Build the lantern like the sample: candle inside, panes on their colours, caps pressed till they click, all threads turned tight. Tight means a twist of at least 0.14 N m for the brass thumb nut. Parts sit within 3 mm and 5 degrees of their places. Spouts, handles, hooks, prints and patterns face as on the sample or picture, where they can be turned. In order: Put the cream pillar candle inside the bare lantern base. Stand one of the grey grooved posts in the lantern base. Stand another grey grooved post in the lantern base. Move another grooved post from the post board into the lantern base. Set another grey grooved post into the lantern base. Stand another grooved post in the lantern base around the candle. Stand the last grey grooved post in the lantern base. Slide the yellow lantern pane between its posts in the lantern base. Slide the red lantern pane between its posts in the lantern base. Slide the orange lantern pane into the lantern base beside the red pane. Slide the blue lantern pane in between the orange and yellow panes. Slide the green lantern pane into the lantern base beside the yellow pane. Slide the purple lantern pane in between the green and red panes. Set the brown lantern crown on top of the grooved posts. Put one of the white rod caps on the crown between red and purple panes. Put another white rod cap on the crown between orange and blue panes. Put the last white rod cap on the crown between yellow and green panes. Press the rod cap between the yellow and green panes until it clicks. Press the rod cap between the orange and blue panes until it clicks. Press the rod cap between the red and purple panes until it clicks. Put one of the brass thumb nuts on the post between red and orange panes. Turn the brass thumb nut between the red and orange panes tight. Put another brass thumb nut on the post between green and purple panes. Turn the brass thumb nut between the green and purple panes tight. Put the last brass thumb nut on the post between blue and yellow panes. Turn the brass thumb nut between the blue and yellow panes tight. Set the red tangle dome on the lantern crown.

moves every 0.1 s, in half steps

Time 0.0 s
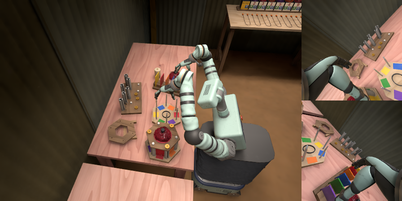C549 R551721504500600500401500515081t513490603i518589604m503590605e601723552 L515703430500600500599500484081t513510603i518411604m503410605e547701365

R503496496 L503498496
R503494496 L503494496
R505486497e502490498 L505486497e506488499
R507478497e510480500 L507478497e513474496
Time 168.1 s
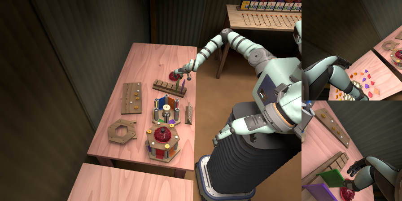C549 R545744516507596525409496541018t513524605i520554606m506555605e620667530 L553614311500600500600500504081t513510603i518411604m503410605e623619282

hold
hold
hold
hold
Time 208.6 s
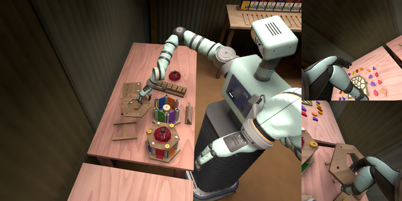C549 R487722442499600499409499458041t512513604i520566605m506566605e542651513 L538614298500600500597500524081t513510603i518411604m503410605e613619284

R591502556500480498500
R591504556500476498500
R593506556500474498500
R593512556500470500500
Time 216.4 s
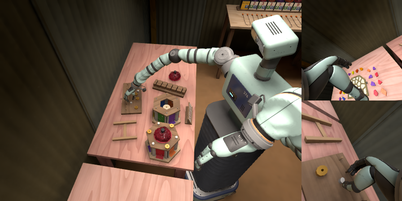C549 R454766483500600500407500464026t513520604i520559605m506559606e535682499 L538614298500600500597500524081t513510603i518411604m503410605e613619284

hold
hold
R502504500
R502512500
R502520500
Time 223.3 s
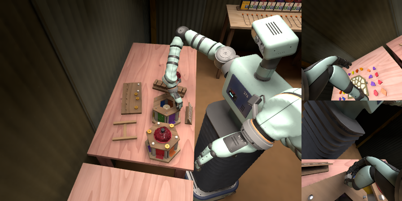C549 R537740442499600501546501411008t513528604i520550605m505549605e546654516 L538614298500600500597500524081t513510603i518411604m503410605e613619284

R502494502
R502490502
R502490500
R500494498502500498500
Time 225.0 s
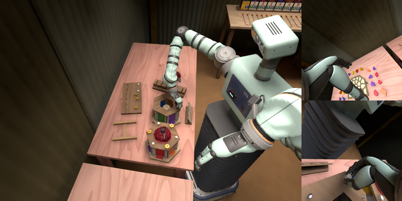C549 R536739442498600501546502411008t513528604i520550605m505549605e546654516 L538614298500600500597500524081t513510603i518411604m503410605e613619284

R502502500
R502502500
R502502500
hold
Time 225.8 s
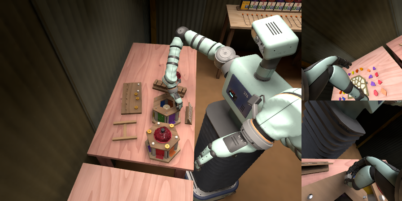C549 R536741442498600501546501411008t513528604i520550605m505549605e545654516 L538614298500600500597500524081t513510603i518411604m503410605e613619284

R502504502
R502504500
R502504500t500505498i500497499m500498499
Rt500502500i500499500m500499500
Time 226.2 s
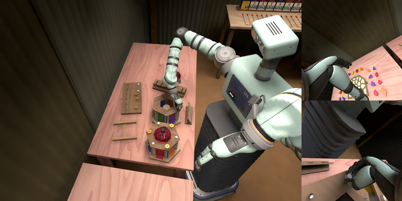C549 R536742442498600501546502411008t513529604i520550605m505549605e545655516 L538614298500600500597500524081t513510603i518411604m503410605e613619284

R502500502t500499500i500501500m500501500
Rt500499500i500502500m500502500
Rt500498500i500502500m500502500
Rt500497500i500503500m500503500
Rt500494500i500506500m500508500
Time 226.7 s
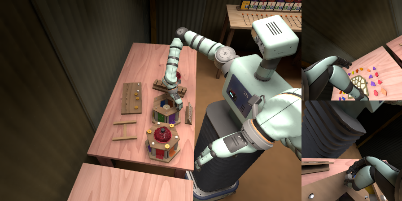C549 R536742442498600501546501411012t512527604i520551605m505551605e545655516 L538614298500600500597500524081t513510603i518411604m503410605e613619284

Ri500509500m500510500
R502496500t500496500i500509500m500506500
R502486500i499508500
R502472498t500498500i500502500
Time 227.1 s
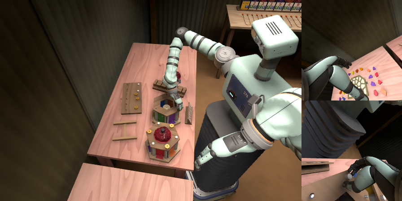C549 R536741442498600501546501411026t512521604i520561605m505559605e545655516 L538614298500600500597500524081t513510603i518411604m503410605e613619284

R502462498i500498500
R502460500
R502468500
R502478500
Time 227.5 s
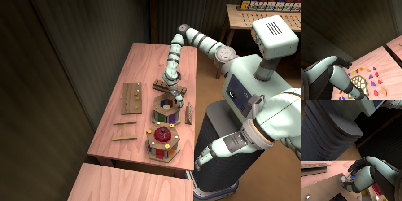C549 R536734442498600501546502411027t512520604i520559605m505559605e547651518 L538614298500600500597500524081t513510603i518411604m503410605e613619284

hold
hold
R502498500
hold
B500499500
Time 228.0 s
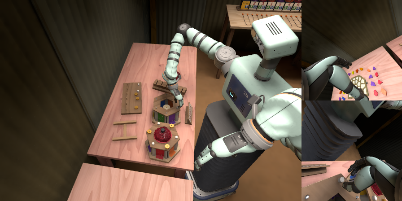C549 R536733442498600501546502411027t512520604i520559605m505559605e548650518 L538614298500600500597500524081t513510603i518411604m503410605e613619284

B498493500
B493481500
B487468500
B483457500
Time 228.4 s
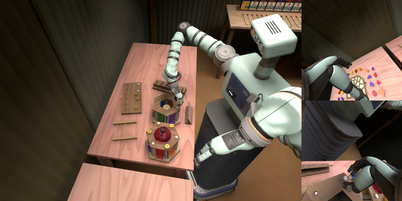C549 R537732445498600502547502412027t512520604i520559605m505559605e549650527 L538615300500600501597500524081t513510603i518411604m503410605e614619292

B480449500
B478445500
B478445499
B480449499
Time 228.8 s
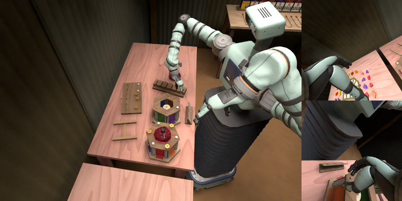C549 R541733477498600500546501411027t512520604i520559605m505559605e552650551 L543613333499600499597501524081t513510603i518411604m503410605e617619317

B483457500
B487467500
B492479500
hold
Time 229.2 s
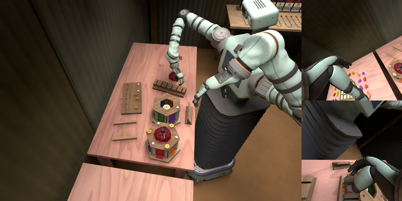C549 R543733492498600500546501411027t512520604i520559605m505559605e554650567 L544614348500600500597501524081t513510603i518411604m503410605e619619333

hold
hold
hold
hold
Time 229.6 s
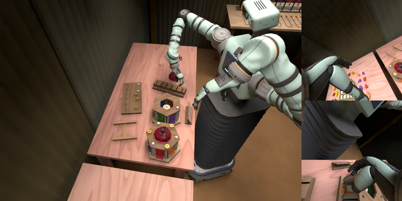C549 R542733490498600501546502411027t512520604i520559605m505559605e554650567 L544615345500600500597500524081t513510603i518411604m503410605e619619333

hold
hold
hold
hold
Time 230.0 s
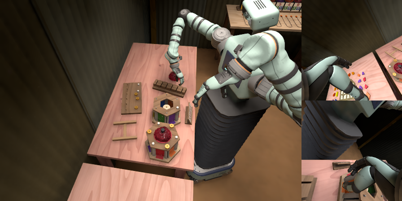C549 R543733492498600501546501411027t512520604i520559605m505559605e554650567 L544614348500600500597500524081t513510603i518411604m503410605e619619333

hold
R500492498500506500500
R500486500500514500500
R493482505500524500500
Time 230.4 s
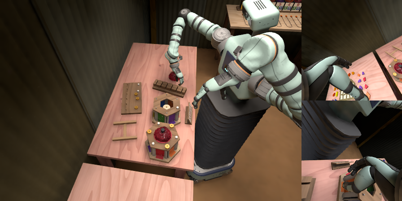C549 R542731491499600501542501409027t512520604i520559605m505559605e555650568 L544614346500600500597500524081t513510603i518411604m503410605e619619333

R486480508500532500500
R482484509500536500500
R476490508500536500500
R472494507500536500500
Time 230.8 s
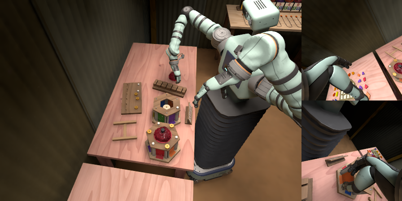C549 R539729493499600501520502402027t512520604i520559605m505559605e559647570 L544614347500600500597500524081t513510603i518411604m503410605e619619333

R470498509500538500500
R468500510500538502500
R465500512500536502500
R463502511500536502500
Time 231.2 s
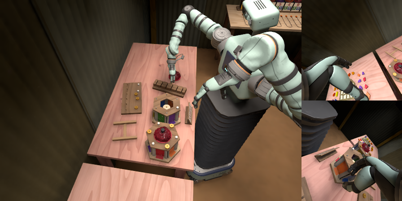C549 R530729495499600501489501401027t512520604i520559605m505559605e561646571 L544614347500600500597500524081t513510603i518411604m503410605e619619333

R461504511500536500500e495492495
R459506513500536500500e491494492
R457508512500536502500e491500494
R455510514500536502500e491504494
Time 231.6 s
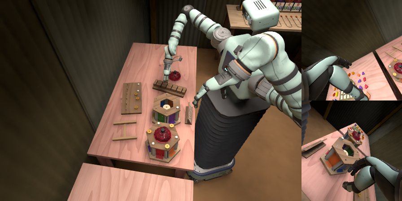C549 R521731497500600501462501407027t512520604i520559605m505559605e559645570 L544614347500600500597500524081t513510603i518411604m503410605e619619333

R452510515500538500500
R450512515500538500500
R448512517500536502500
R444516516500536502500
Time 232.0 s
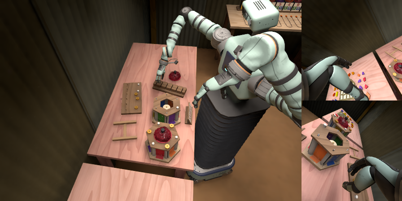C549 R510734500500600501438501421027t512520604i520559605m505559605e557648569 L544614347500600500597500524081t513510603i518411604m503410605e619619333

R442518517500538502500
R437520519500538500500
R433520520500538500500
R429524521500538502500
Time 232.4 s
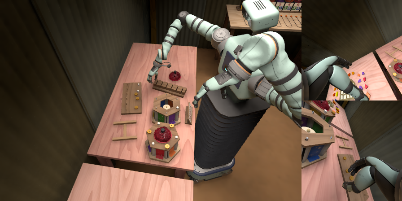C549 R495739504501600501419501442027t512520604i520559605m505559605e552654566 L544614347500600500597500524081t513510603i518411604m503410605e619619333

R427528521500536502500
R425534522500536502500
R422540524500538502500
R425552522500538502500
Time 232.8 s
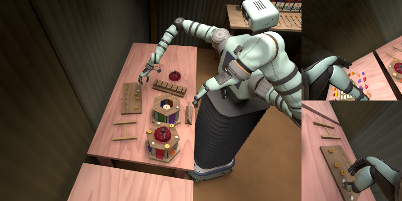C549 R478747509501600500406500466027t512520604i520559605m505559605e546662559 L544614347500600500597500524081t513510603i518411604m503410605e619619333

R429562519502534502500
R448568517502528500500
R468564510500520500500e480552454
R485548505500512502500e490540468
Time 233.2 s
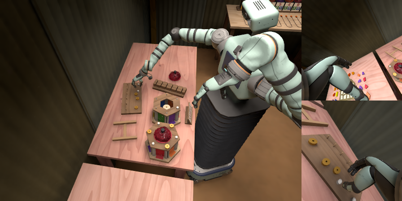C549 R466762513501600500401501487027t512520604i520559605m505559605e540674549 L544614347500600500597500524081t513510603i518411604m503410605e619619333

R498530502502506502500e497528481
R504516501e501516492
Re499506496
hold
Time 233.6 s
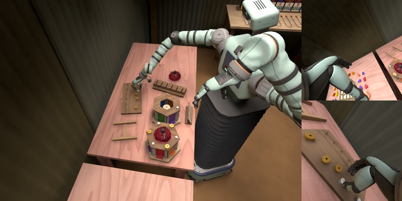C549 R466766513500600500401500489027t512520604i520559605m505559605e539678547 L544614347500600500597500524081t513510603i518411604m503410605e619619333

hold
R502504500
R502512500
R502522500
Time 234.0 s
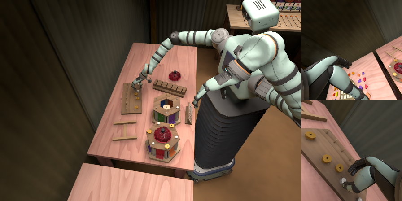C549 R466767513500600501401500489027t512520604i520559605m505559605e539679546 L544614347500600500597500524081t513510603i518411604m503410605e619619333

R502526502t500502500i500499500m500498500
R502522500t500504500i500497500m500496500
R502516500m500496500
Rt500504500i500497500m500496500
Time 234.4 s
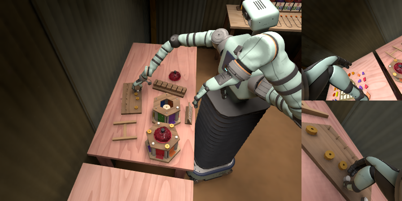C549 R465773513500600501401500489021t512523604i520557605m505556605e539683544 L544614347500600500597500524081t513510603i518411604m503410605e619619333

R502500500t500503500i500497500m500496500
Rt500503500i500497500m500496500
Rt500503500i500497500m500495500
Rt500503500i500497500m500495500
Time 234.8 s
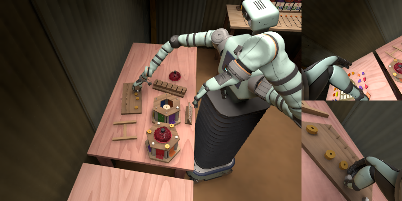C549 R465774513500600501401500489015t512526604i520554605m505552605e539684544 L544614347500600500597500524081t513510603i518411604m503410605e619619333

Rt500503500i500497500m500495500
Rt500499500i500497500m500501500
Ri500497501
Rt500499500i500496501
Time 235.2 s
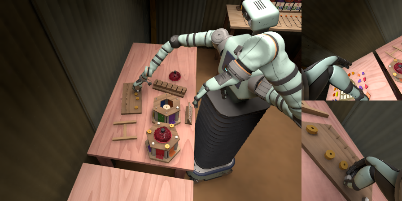C549 R465774513500600501401500489012t513526605i520550605m505550606e539684544 L544614347500600500597500524081t513510603i518411604m503410605e619619333

R504496501i500495500
R504496503498500500500i500493500
Rt500503499i500498499m500499499
Rt501508498i499497498m500497499
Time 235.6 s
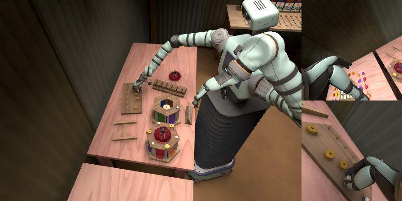C549 R466774513500600500401500489011t512525605i521546606m505551605e539684544 L544614347500600500597500524081t513510603i518411604m503410605e619619333

Rt501507498i499499498
Rt501506499i499498499
R504494501t501506499i499497499m500497499
R504484501t501507499i499495499m500496499
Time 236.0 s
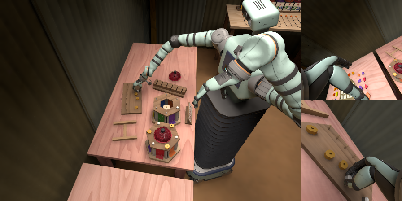C549 R466773513500600500401500489009t512527604i520547605m506550605e540683544 L544614347500600500597500524081t513510603i518411604m503410605e619619333

R502470498t501507498
R505456497500496502500
R511444496500488500500
R525432486502480500500
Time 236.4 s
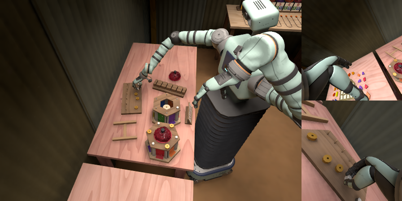C549 R466765513500600500401500485008t513527604i520546606m506550605e540677548 L544614347500600500597500524081t513510603i518411604m503410605e619619333

R539420475502472500500t501508498m499496498e506434532
R556422462500468500500t501510497i499496498
R571430450500468498500t501511497i499495498m499495498
R580440444500468498500
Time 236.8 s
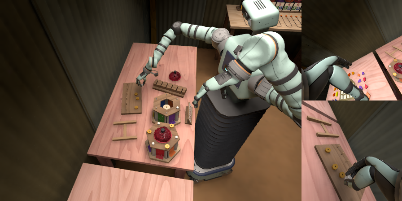C549 R477749505499600501407499464008t513527604i520546605m505549605e543664556 L544614347500600500597500524081t513510603i518411604m503410605e619619333

R585448441500470498500t501510497
R585454439500470498500
R587456439502470500500
R589460440502470500500
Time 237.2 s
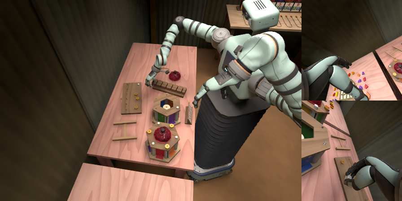C549 R495739492498600502417500444007t513528604i520546605m505549605e547658560 L544614347500600500597500524081t513510603i518411604m503410605e619619333

R587462437500468498500
R587468437500466498500e494484491
R587478439500464500500e488486486
R575498447500466500500e485502483
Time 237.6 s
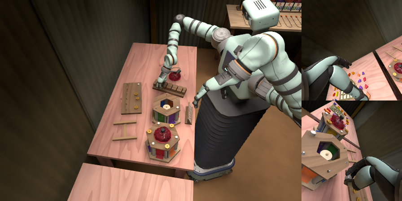C549 R514733478497600502434500425007t513528604i520546605m505549605e546655559 L544614347500600500597500524081t513510603i518411604m503410605e619619333

R556514460500470498500
R532522480500480498500t501508498i499496499
R511520494500490500500t500506498i499497499m501496498
R504514501
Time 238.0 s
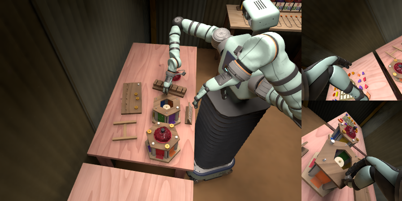C549 R521737473497600503446501416008t513527604i520546606m505549605e543658556 L544614347500600500597500524081t513510603i518411604m503410605e619619333

hold
Rm500497498
hold
hold
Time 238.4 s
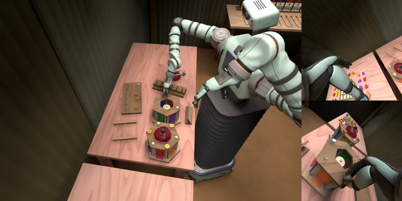C549 R521738473497600502446500416008t512527604i520546605m506549605e543659556 L544614347500600500597500524081t513510603i518411604m503410605e619619333

R500500498502500502500
R500504498503500505500
R502504500503500505500
R502502500
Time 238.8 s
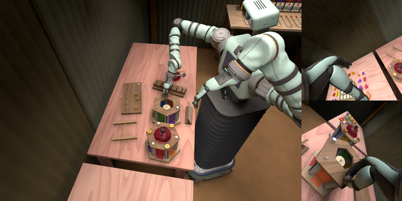C549 R521739473494600504446501416008t512527604i520546605m506549604e543660556 L544614347500600500597500524081t513510603i518411604m503410605e619619333

R502502500
R502502502
R502502502
R502502500
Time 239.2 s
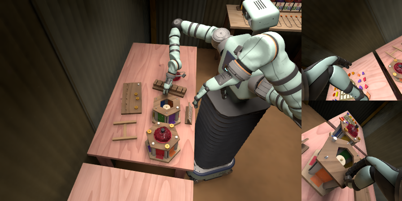C549 R521740473494600504446501416008t512527604i520546605m506549604e543661556 L544614347500600500597500524081t513510603i518411604m503410605e619619333

hold
hold
hold
R502500502
R502502502
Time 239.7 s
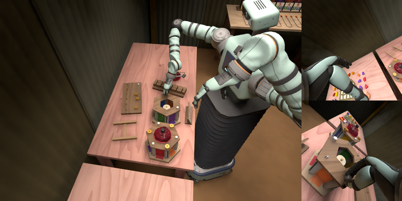C549 R521740473494600504446501416008t512527604i520546605m506549604e543661556 L544614347500600500597500524081t513510603i518411604m503410605e619619333

R502504500t502507498
R502504500t501506499i499498499
Rt500502500i500499500m500499500
R504500503t499500500i500501500m500501500
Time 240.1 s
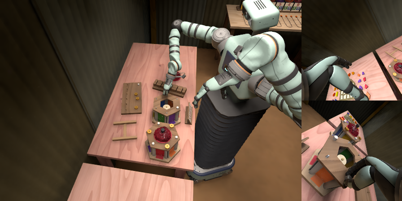C549 R521741473494600504446501416009t513526604i520546606m506549604e543662555 L544614347500600500597500524081t513510603i518411604m503410605e619619333

Rt499499500i500501500m500502500
R502498500t500498500i500502500m500502500
Rt500497500i500503500m500503500
Rt500494500i500507500m500506500
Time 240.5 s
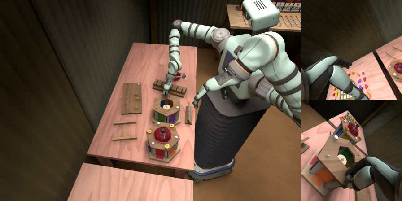C549 R521741473494600504446501416013t512524605i520548606m506552605e543662555 L544614347500600500597500524081t513510603i518411604m503410605e619619333

Ri500511500m500506501
R502494502t500497500i500509500
R502480502
R502464502500502500500t501500500
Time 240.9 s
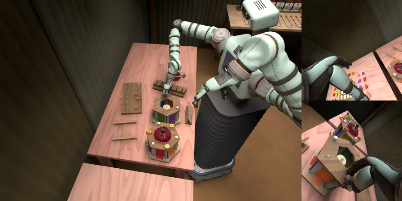C549 R521741473494600504446501416025t512520605i520558606m506557605e543661556 L544614347500600500597500524081t513510603i518411604m503410605e619619333

R497458507500506500500m499501500
R486460518500514500500
R464472540498522498500
R446486561498528498500
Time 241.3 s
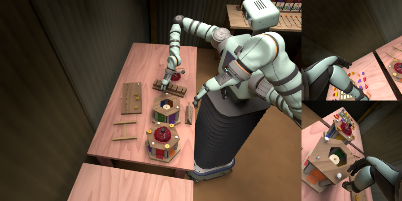C549 R518733476495600505440501420026t513520605i520559606m505558606e546655559 L544614347500600500597500524081t513510603i518411604m503410605e619619333

R435500573498530500500
R430512578498530500500
R430520578498528500500e513496515
R431522576498526500500
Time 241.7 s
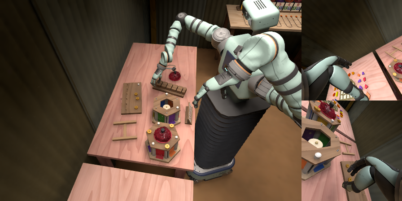C549 R504734491498600504424500435026t513520605i520559606m505559606e550654564 L544614347500600500597500524081t513510603i518411604m503410605e619619333

R431524574500526500500
R433528575500526500500
R435530575498526500500
R435532575498526500500
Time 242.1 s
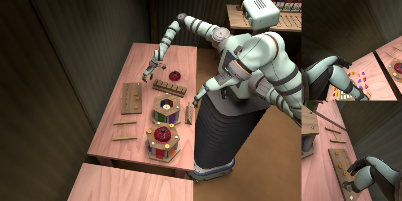C549 R486741510500600502411501454026t513520605i520559606m505559606e550656564 L544614347500600500597500524081t513510603i518411604m503410605e619619333

R435536573500526502500
R436542569500528502500
R441552564498530500500
R446558559498528500500
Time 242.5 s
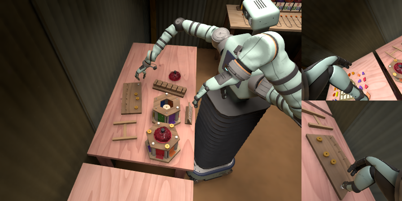C549 R472751526500600501404501473026t513520605i520559606m505559606e546663560 L544614347500600500597500524081t513510603i518411604m503410605e619619333

R459562543500526502500
R474560528500522502500
R489546514500514502500
R499530504
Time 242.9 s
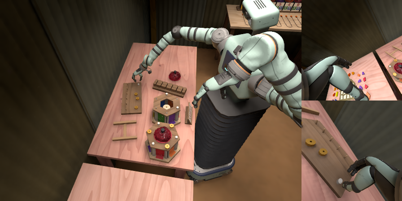C549 R466764533500600500401500488026t513520605i520559606m505559606e543673554 L544614347500600500597500524081t513510603i518411604m503410605e619619333

R502514498
hold
R504498499500502500500
hold
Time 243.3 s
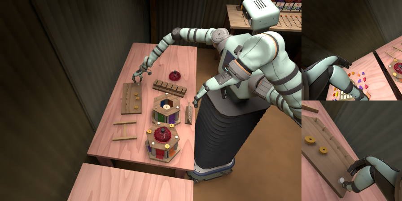C549 R466766533500600500401500490026t513520605i520559606m505559606e543675553 L544614347500600500597500524081t513510603i518411604m503410605e619619333

R502498498
hold
R502504498
R502512498e492506488
